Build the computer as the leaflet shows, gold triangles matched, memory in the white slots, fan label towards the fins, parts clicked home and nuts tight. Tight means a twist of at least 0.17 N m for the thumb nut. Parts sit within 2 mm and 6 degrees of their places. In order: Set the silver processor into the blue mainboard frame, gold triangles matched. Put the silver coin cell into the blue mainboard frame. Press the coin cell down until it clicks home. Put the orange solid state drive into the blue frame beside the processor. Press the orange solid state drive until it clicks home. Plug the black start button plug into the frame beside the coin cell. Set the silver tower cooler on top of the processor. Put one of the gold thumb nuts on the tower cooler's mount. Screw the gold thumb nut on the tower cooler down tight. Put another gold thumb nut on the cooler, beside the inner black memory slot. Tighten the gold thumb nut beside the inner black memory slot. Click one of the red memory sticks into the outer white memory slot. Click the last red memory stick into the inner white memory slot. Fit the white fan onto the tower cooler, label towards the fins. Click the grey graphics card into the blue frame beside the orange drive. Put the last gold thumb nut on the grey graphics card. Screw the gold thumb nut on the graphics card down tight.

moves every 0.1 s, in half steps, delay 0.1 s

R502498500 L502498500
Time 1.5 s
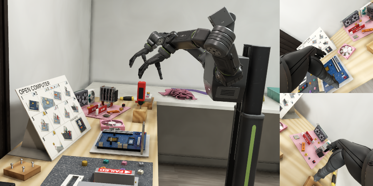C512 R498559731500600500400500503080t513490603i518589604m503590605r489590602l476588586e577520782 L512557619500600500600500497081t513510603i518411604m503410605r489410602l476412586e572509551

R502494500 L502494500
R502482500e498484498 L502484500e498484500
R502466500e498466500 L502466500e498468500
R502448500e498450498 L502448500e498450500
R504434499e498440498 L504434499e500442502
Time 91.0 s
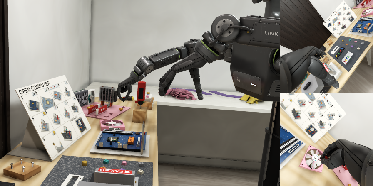C512 R483591637499600501400499507007t513530603i520550605m505549605r491536547l482535543e569524671 L526543456500600500595500470081t513510603i518411604m503410605r489410602l476412586e619504424

R592548394
R590556397500498500500
R585562403e470524483
R574568418
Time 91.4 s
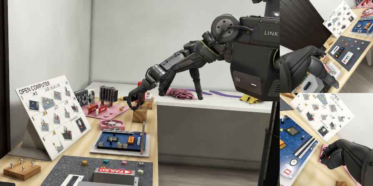C512 R497598621499600501400499507007t513530603i520550605m505549605r491536547l482535543e569526671 L526543456500600500595500470081t513510603i518411604m503410605r489410602l476412586e619504424

R560570434498498500500
R541564456
R525556475t506542470m498474483
R513536487
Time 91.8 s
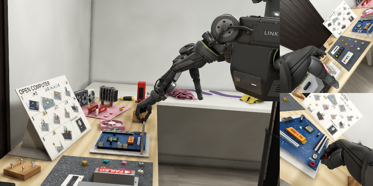C512 R507609609499600501400499506007t513530603i520550605m505549605r491536547l482535543e564531667 L526543456500600500595500470081t513510603i518411604m503410605r489410602l476412586e619504424

R507520495
hold
hold
hold
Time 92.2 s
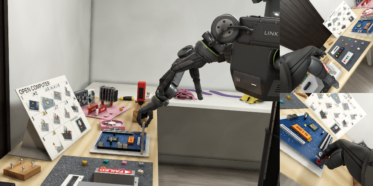C512 R509614607499600500400499506007t513530603i520550605m505549606r491536547l482535543e563534666 L526543456500600500595500470081t513510603i518411604m503410605r489410602l476412586e619504424

R502500502500498500500
R502504502500496500500
R502508504500494498500
R504512504500492498500
R504512504500490500500
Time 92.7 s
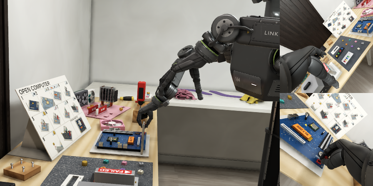C512 R509614607499600500400499504007t513530603i520550605m505549606r491536547l482535543e563534666 L526543456500600500595500470081t513510603i518411604m503410605r489410602l476412586e619504424

R502512504500492500500
R502512502
R502512502
R502510500
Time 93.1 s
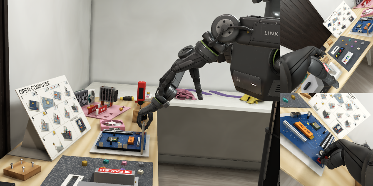C512 R509617608500600500400500500007t513530603i520550605m505549606r491536547l482535543e563534666 L526543456500600500595500470081t513510603i518411604m503410605r489410602l476412586e619504424

R500510500
R500510500
R502510500
R502510500
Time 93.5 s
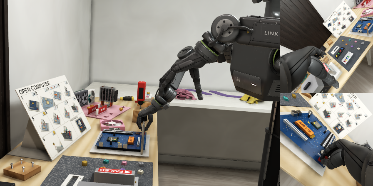C512 R509618608500600500400500500007t513530603i520549605m505549606r491536547l482535543e563535665 L526543456500600500595500470081t513510603i518411604m503410605r489410602l476412586e619504424

R502512500
R502514500
hold
R502498500
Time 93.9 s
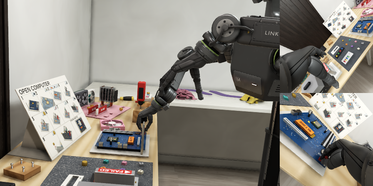C512 R509619608500600500400500500007t512530603i520549605m505549606r491536547l482535543e562535665 L527543456500600500595500470081t513510603i518411604m503410605r489410602l476412586e619504424

hold
hold
hold
hold
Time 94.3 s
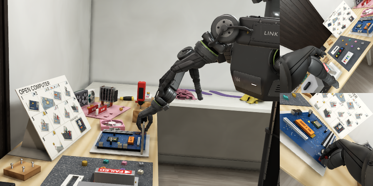C512 R509619608500600500400500500007t512530603i520549605m505549606r491536547l482535543e562535665 L526543456500600500595500470081t513510603i518411604m503410605r489410602l476412586e619504424

hold
R502500500
R502506500
R502512500
R502518500
R502520500
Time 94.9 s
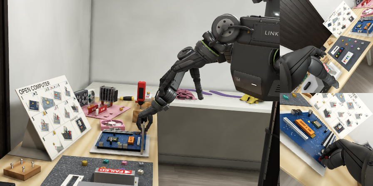C512 R509620608500600500400500500007t512530603i520549605m505549606r491536547l482535543e562535665 L527543456500600500595500470081t513510603i518411604m503410605r489410602l476412586e619504424

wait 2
R502514500
R502516500
R502518502
Rt509544467i496476487
hold
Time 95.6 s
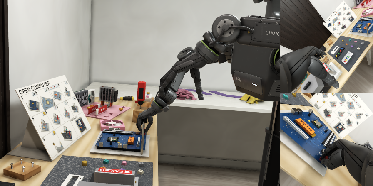C512 R509621608499600500400499500007t512529603i520549605m505549605r491536547l482535543e562536665 L527543456500600500595500470081t513510603i518411604m503410605r489410602l476412586e619504424

hold
R502510502500500500500t504528486i498486494m499485492
R504504502t500503499i500498499m500498499
R504502502t500499500i500501500m499500500
Rt499499500i500501500m499501500
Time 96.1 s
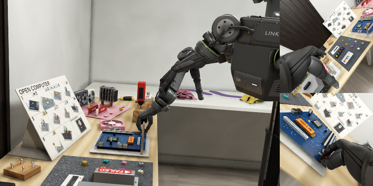C512 R509621608499600500400499500009t513528604i520550605m507550605r491536547l482535543e562536665 L527543456500600500595500470081t513510603i518411604m503410605r489410602l476412586e619504424

Rt500499500i500502500m499502500
Rt500499500i500502500m500502500
Rt500494500i500507500m499506500r500499502l500499502
Rt500495500m500506499r500499503l500499505
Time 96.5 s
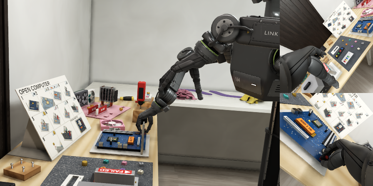C512 R509621608499600500400499500014t512526604i520553605m506553606r491536547l482535543e562536665 L526543456500600500595500470081t513510603i518411604m503410605r489410602l476412586e619504424

Ri500504500m500504499l500499504
Rt500500501i500500501m500501500r500499505l500500502
Ri500498500m500499500l500500501
R500500502r500500504l501500501
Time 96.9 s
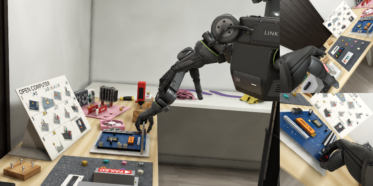C512 R509621608499600500400499500023t512522604i520558606m505557605r491534552l481534547e562536665 L526543456500600500595500470081t513510603i518411604m503410605r489410602l476412586e619504424

Rm500499500r500500502
Rr500500502l500500501
Rl500500501
Rl500500501
hold
Rl501500501
R502496500
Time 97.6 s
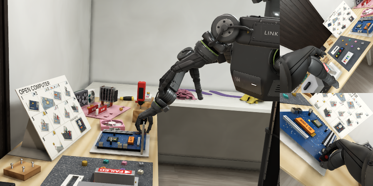C512 R509621608499600500400499500021t512523605i520556605m505556605r491534556l482533549e562536665 L526543456500600500595500470081t513510603i518411604m503410605r489410602l476412586e619504424

R502488500
R502470500l500499501
R502446500
R500412502500496500500
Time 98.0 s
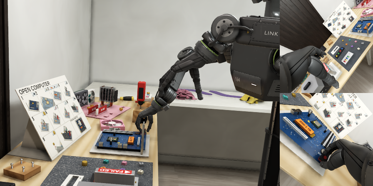C512 R509619608499600500400499500021t512523605i520556605m505556605r491534556l482533550e563535665 L526543456500600500595500470081t513510603i518411604m503410605r489410602l476412586e619504424

R499378510502492500500
R496354516500484500500
R493340523500478500500
R490336531500472500500
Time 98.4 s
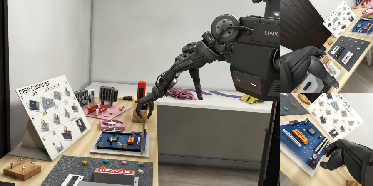C512 R508600610499600501400499495021t512523605i520556605m505556605r491534556l482532550e568529670 L526543456500600500595500470081t513510603i518411604m503410605r489410602l476412586e619504424

R488336537500468500500
R485338545500464500500
R482340550500460500500
R480344556500458500500
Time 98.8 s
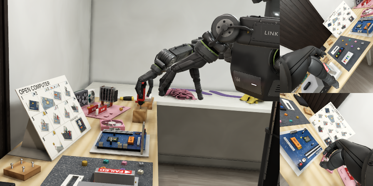C512 R506575616499600501402500478021t512523605i520556605m505556605r491534556l482532550e579521675 L526543456500600500595500470081t513510603i518411604m503410605r489410602l476412586e619504424

R477348560500454500500
R479360558498452500500
R482378552498452500500
R488410539498460500500
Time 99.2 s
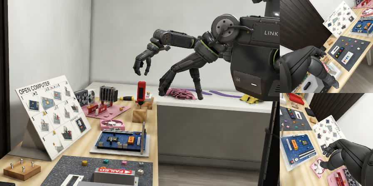C512 R502552625499600501411500455021t512523605i520556605m505556605r491534556l482532550e584518676 L526543456500600500595500470081t513510603i518411604m503410605r489410602l476412586e619504424

R493446523
hold
hold
hold
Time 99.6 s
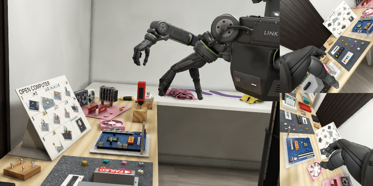C512 R500543629500600500418500443021t512523605i520556605m505556605r491534556l482532550e583517676 L526543456500600500595500470081t513510603i518411604m503410605r489410602l476412586e619504424

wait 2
Rt500496501i500505502m500502501
Rt500487502i500516503m500510502r500497509l501499504
Rt500475500i499523501m499522502r499510534l501501521
Rt501472498i498526498m498525501r498533545l498520538
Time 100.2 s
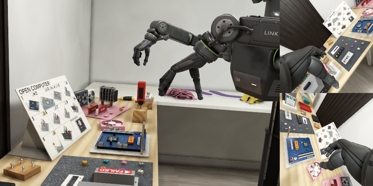C512 R500543629500600500418500443029t512519606i520562607m505559606r491533557l482532551e583517676 L526543456500600500595500470081t513510603i518411604m503410605r489410602l476412586e619504424

Rt501478496i498519496m498524498r498555535l493549533
Rr499543516l493551516
Rt500496499r500528501l496537498
Rr500512498l500514495
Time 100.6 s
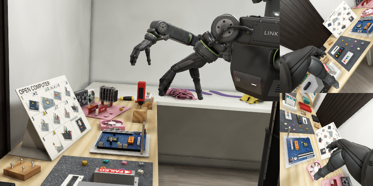C512 R500543629500600500418500443080t513491604i518588604m503587606r489578604l477572592e583517676 L526543456500600500595500470081t513510603i518411604m503410605r489410602l476412586e619504424

hold
Rl501502499
hold
B501495500
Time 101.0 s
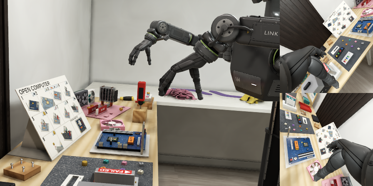C512 R500543629500600500418500443080t513490603i518589604m503590605r489590602l477586586e583517676 L526543456500600500595500470081t513510603i518411604m503410605r489410602l476412586e619504424

Rl500501500 B502487500
B504478501
B506469501
B507460501
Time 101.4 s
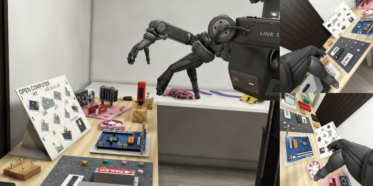C512 R498542634499600500418500443080t513490603i518589604m503590605r489590602l477587586e581517680 L525543461500600501595500470081t513510603i518411604m503410605r489410602l476412586e617504428

B508452501
B510446501
B511441501
B512437501
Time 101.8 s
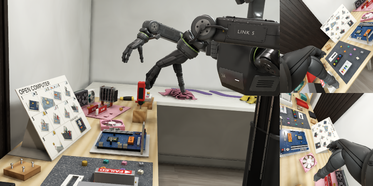C512 R490543653499600500418500443080t513490603i518589604m503590605r489590602l477587586e573517698 L517543480500600500595500470081t513510603i518411604m503410605r489410602l476412586e610504446

B512434501
B512433501
B512432502
B512433502
